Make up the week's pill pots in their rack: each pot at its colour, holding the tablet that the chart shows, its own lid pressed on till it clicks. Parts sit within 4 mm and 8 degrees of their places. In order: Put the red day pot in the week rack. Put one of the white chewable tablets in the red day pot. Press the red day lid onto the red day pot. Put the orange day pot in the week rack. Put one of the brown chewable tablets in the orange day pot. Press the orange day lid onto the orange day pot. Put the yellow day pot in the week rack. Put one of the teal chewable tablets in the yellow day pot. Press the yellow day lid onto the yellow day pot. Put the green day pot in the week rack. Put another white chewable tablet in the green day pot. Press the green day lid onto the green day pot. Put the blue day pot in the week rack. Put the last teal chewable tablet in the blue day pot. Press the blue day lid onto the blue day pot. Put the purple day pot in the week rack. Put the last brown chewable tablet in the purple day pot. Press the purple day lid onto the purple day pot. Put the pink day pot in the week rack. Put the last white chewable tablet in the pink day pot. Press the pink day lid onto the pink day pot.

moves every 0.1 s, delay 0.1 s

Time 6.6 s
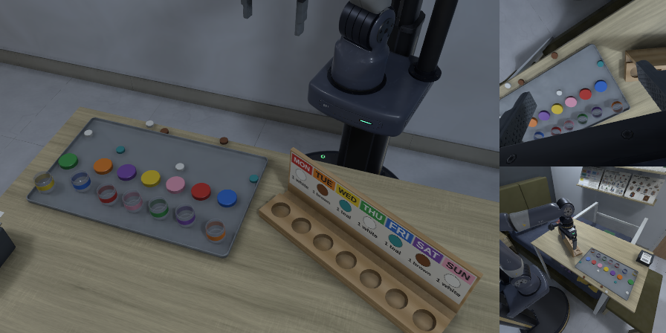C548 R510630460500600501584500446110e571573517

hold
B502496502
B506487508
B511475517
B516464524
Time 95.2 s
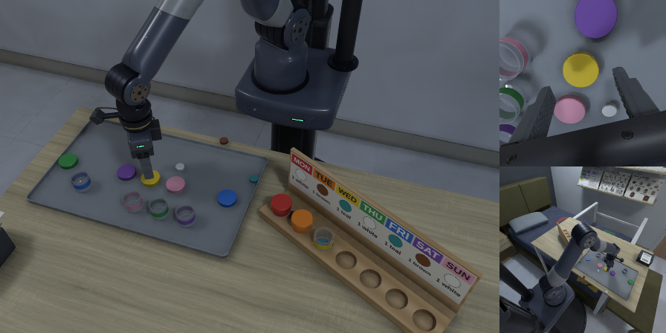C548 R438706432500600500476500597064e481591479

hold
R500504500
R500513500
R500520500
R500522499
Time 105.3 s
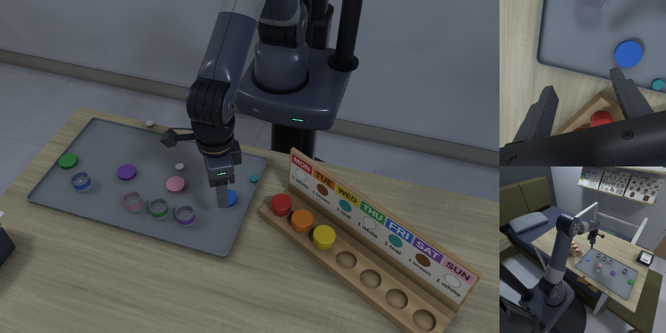C548 R480689398500600500476500597058e504589469

R446512514
R448516514
R452521513
R459525511
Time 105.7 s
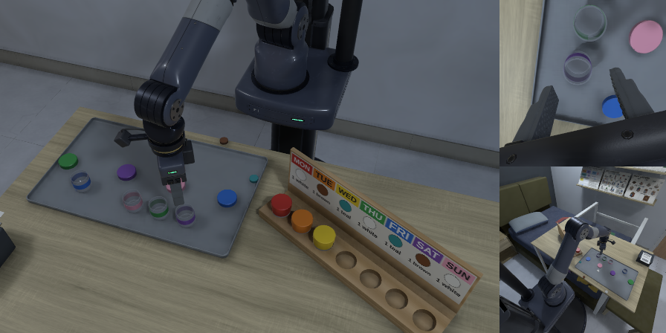C548 R457695404501600500476500597058e493592469

R473526508
R487522504
R496512502
hold
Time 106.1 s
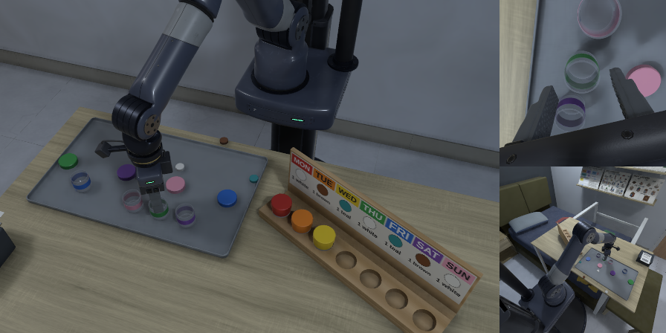C548 R447706407500600500476500597058e484598465

hold
hold
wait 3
R501500500
hold
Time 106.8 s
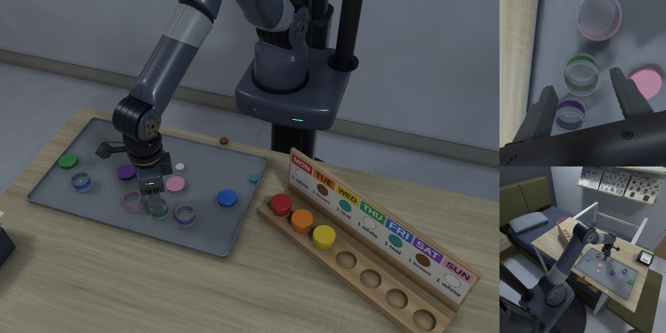C548 R447706407500600500476500597058e484598465

R501499501
hold
hold
R500507501
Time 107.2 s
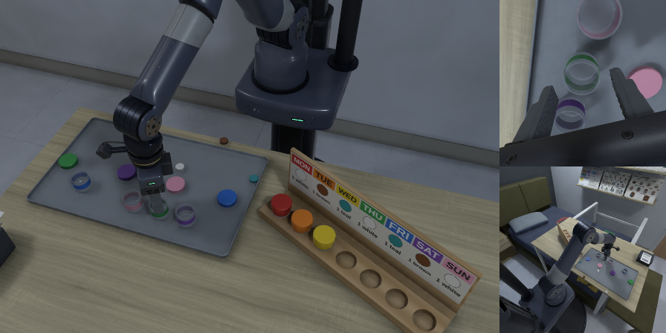C548 R447706407500600500476500597058e484598465

R500514501
R500515500
R500513500500500500478
R500507501
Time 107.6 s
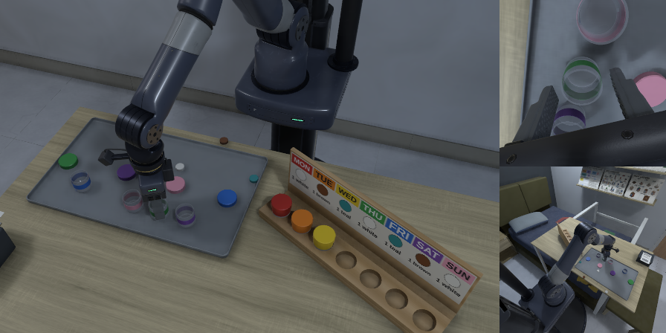C548 R447711407500600500476500597058e483600463

R500502501
R500500501
hold
hold
R500500501499500500495
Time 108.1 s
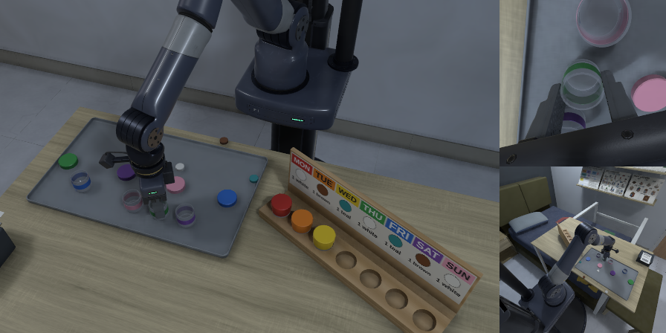C548 R447713407500600500476500597040e483601463

hold
R500500501500500500500
hold
hold
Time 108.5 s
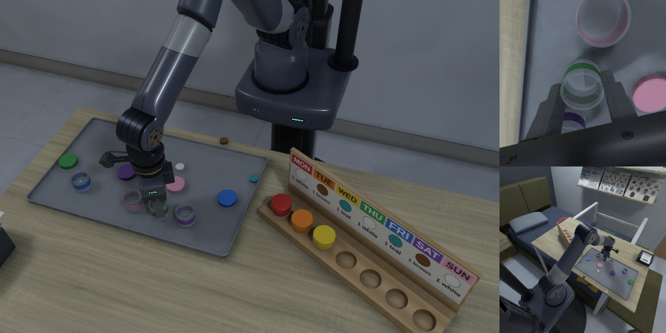C548 R447713407500600500476500597040e483601463

R500490501
R500481501
R500476500
R500478501
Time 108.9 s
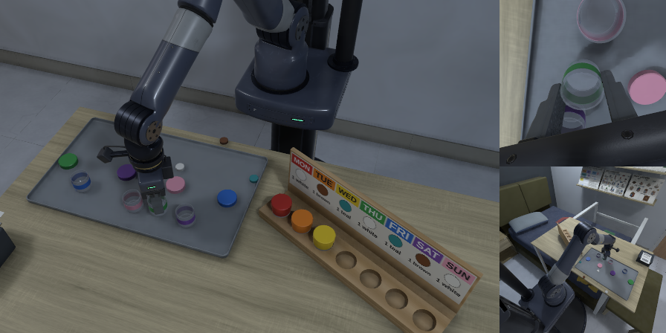C548 R447706407500600500476500597040e484598465

R500486501
hold
hold
hold
hold
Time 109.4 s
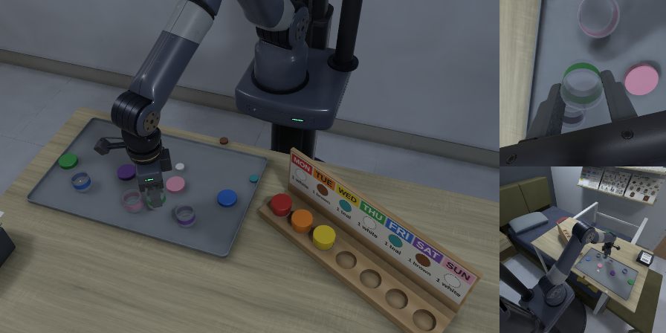C548 R447703407500600500476500597040e485597466

R507486498
R516473495
R530471491
R542477488
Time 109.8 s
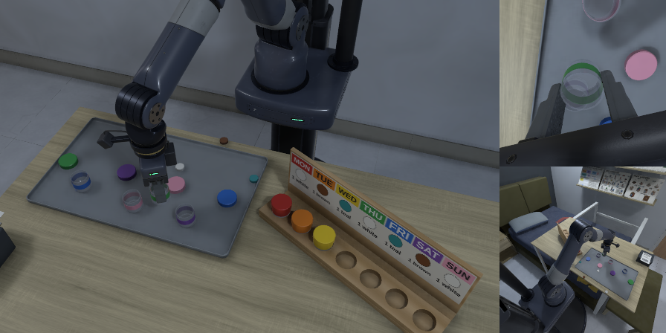C548 R451696405500600500476500597040e488594468

R550483485
R552487484
R552491483
R552493484
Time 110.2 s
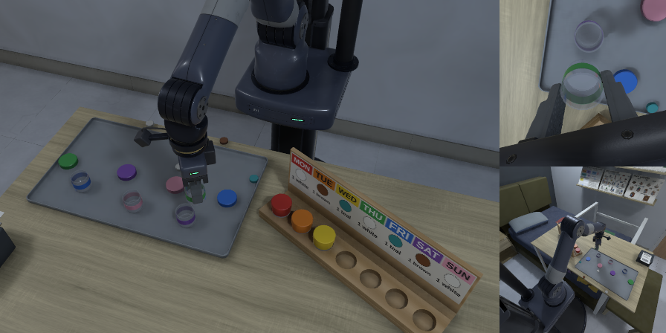C548 R473689398499600500476500597040e498590468

R552496484
R552497484
R552498483
R552498483
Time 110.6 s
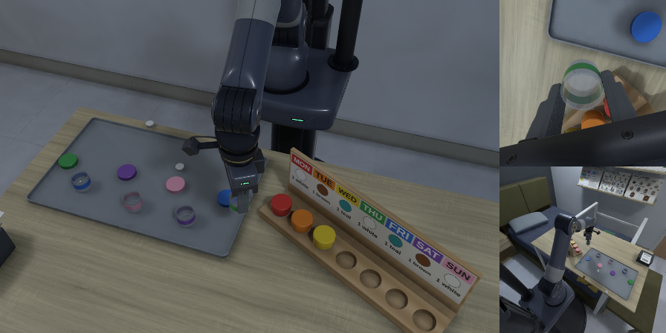C548 R498687389499600500476500597040e510591465

R553499484
R552499484
R551500483
R552501483
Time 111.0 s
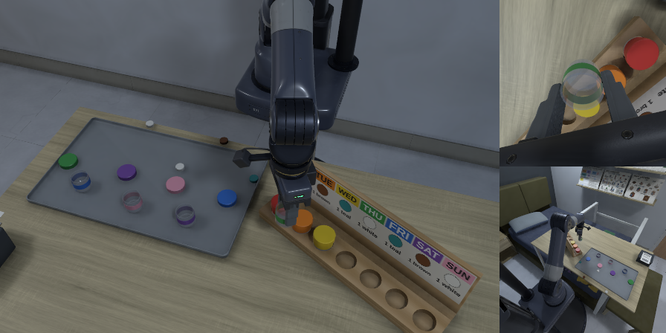C548 R519687382499600500476500597040e517593461

R551506484
R550512485
R542522487
R532530490
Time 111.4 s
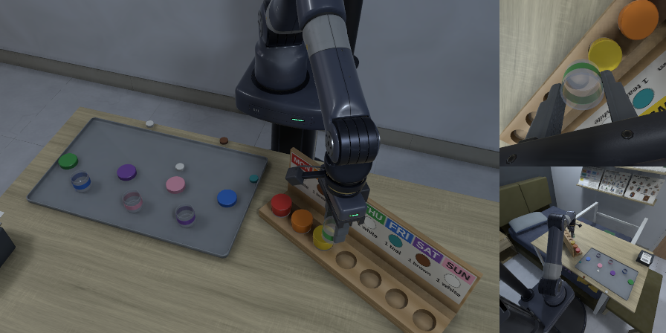C548 R542693374499600500476500597040e530602452

R517530495
R505524499
R500513501
hold
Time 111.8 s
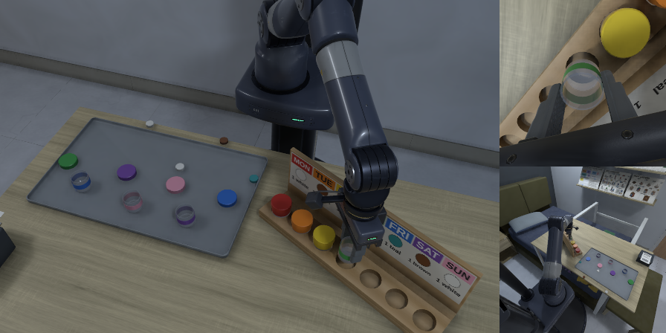C548 R547704373499600500476500597040e533608448

hold
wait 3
R498499501
hold
hold
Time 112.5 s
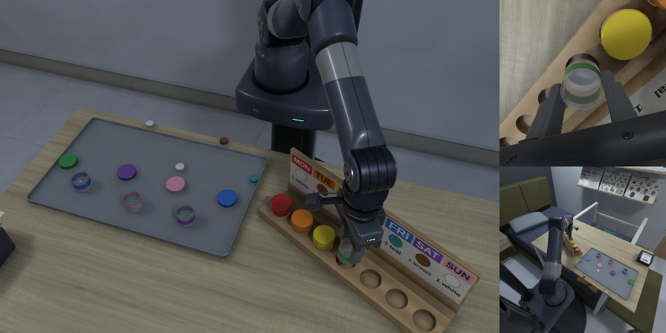C548 R547704373499600500476500597040e532608448

hold
R499502502
R499505502
R499509501
R499511501
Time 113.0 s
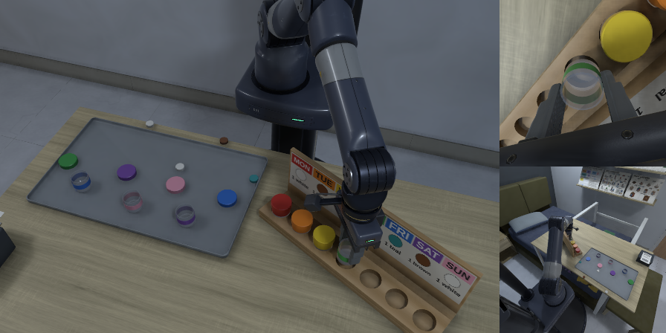C548 R547705373499600500476500597040e532609447

R500511501
R500509501
R500505501
R499501501
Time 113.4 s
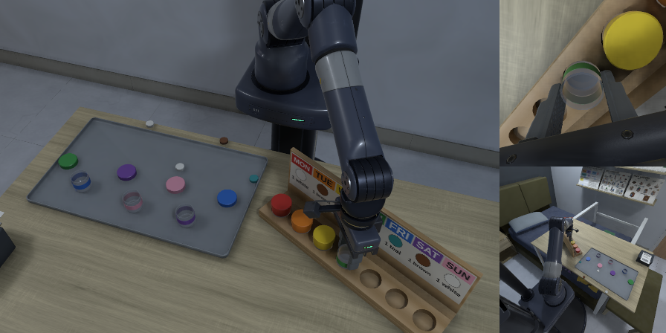C548 R547710373499600500476500597040e533610446

hold
hold
R499501501500500499514
R499501501500500500505
hold
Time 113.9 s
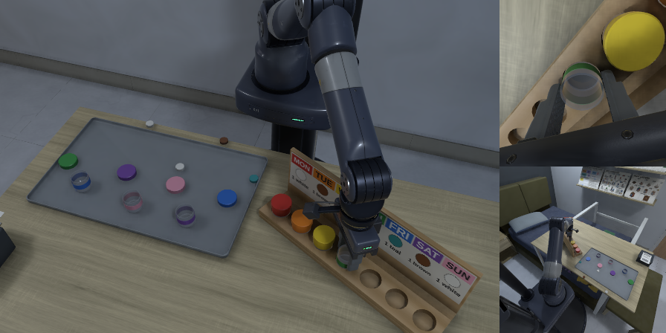C548 R547711373500600500476500597048e533611446

hold
hold
hold
R499484501
R498470503500501499500
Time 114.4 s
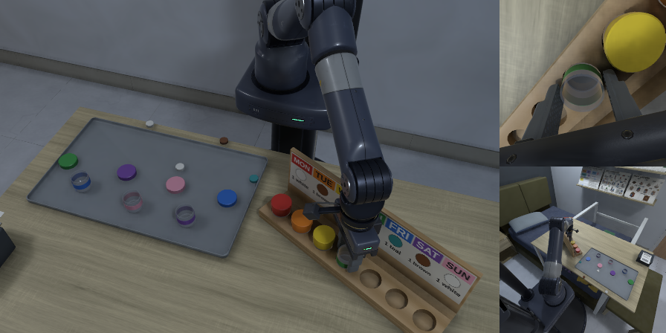C548 R547710373499600500476500597045e533610446

R489464511500506499500
R479467521500511500500
R469474529500515500500
R463481535500518500495
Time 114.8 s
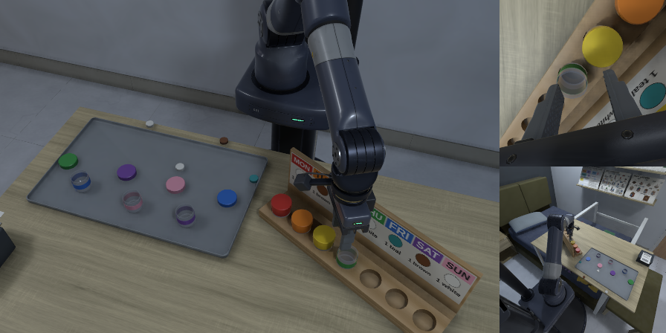C548 R541696379500600499488501599045e530601453

R460487537500519500500
R460490538501519500500
R460493539501520500500
R460496538500519500500
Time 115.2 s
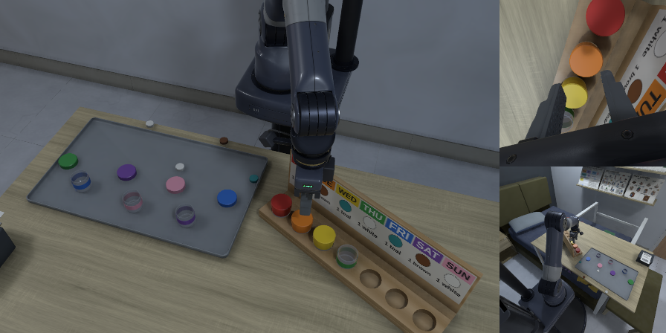C548 R522691396500600500520500598040e520587469

R460497538500519500500
R460497537501519501500
R459498538501519501500
R459500538500519500500
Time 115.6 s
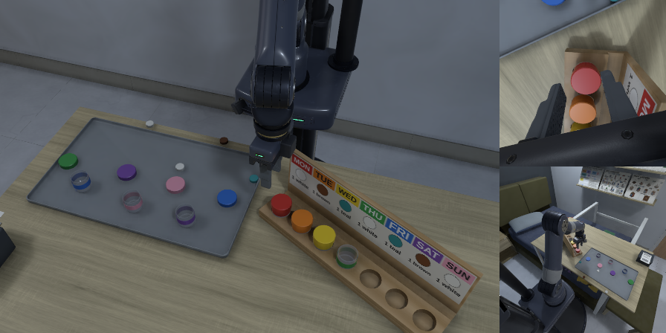C548 R506690410500600500544500590040e515582478

R460500538500519500500
R461500537501519500500
R460501537501519501500
R460501537500519501500
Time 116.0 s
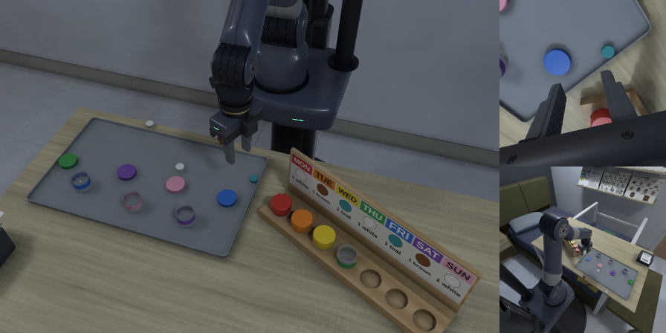C548 R489690427500600500568500573040e510578489

R460501537500519500500
R459501537501519500500
R460502537501518501500
R460502537500518501500
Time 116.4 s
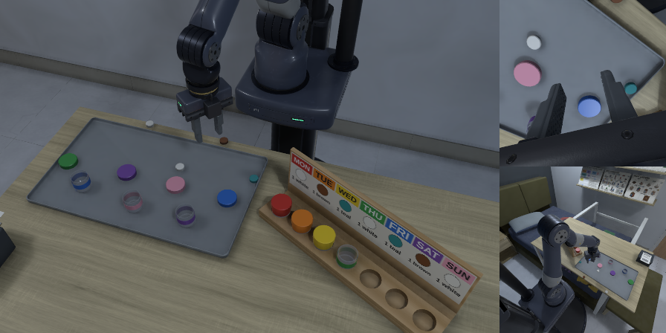C548 R469691445500600500588500548040e505576498

R460503536500519501500
R459503536501519500500
R459505537501519500500
R459507537501519501500
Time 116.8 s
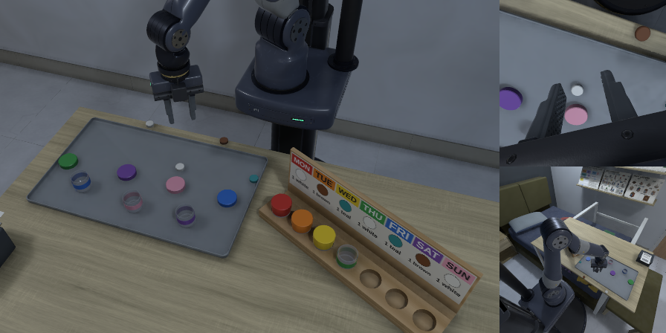C548 R454692459501600499597500525040e501576501

R460509536501519501500
R460512535500517501500
R462518533500511501500
R467523530
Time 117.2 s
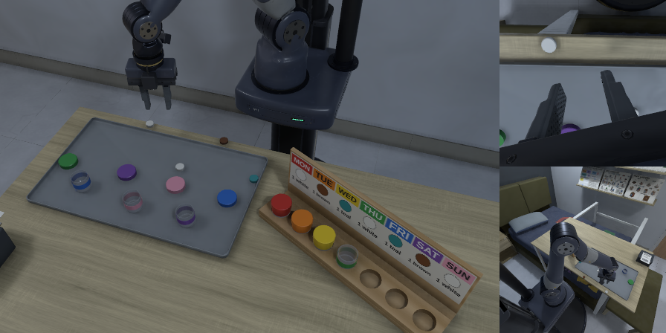C548 R438697475500600499600500499040e492578503

R477524520
R488521510
R495512503
hold
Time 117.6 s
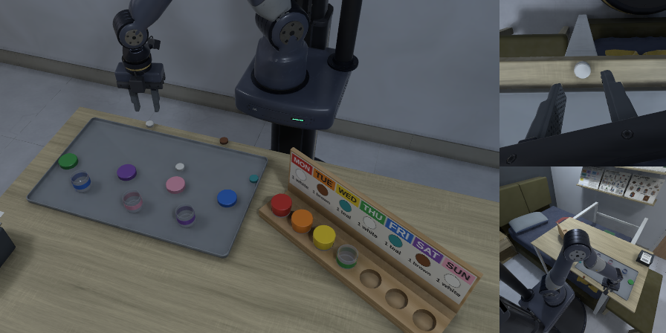C548 R430706482500600500600500497040e481582503

hold
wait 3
R501501499
hold
hold
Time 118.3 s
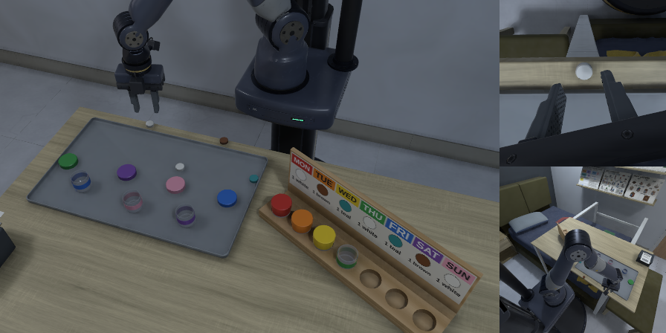C548 R429707482499600500600501497040e480583503

hold
R500501499500502499500
R500504497500504499500
R500511498500504500500
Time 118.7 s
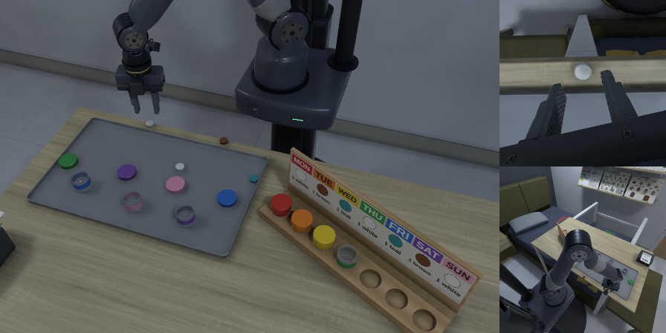C548 R429708481500600500600500494040e479583502

R500518500
R501520500
R500517500
R500513500
